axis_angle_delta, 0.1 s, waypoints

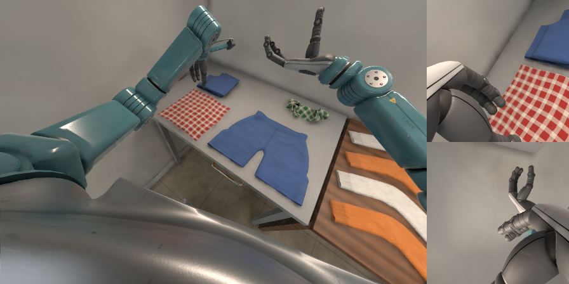R 611 -14 1242, 60 52 61, -13 82 -56, 96, tips 15 -12 123, 21 106 124, 4 106 125. L 590 256 1042, -6 -6 -100, -64 -76 9, 41, tips 15 -19 124, 21 -75 125, 4 -75 125. Base. Head 20 57. Camera 119 24 1394, 51 19 -84, 35 -94 0

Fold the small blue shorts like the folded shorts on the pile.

right position: 6.6 -3.0 0.5; rotation: 0.63 0.69 -0.35 46.3; thumb: 0.0 0.0 0.0
left position: 0.0 -0.1 0.0; rotation: 0.29 -0.38 -0.88 0.3; gripper: 4.2; thumb: 0.0 0.0 0.0; index: 0.0 -0.1 0.0; middle: 0.0 0.0 0.0
base: 0.0 0.0 0.0
head: -1.1 0.0
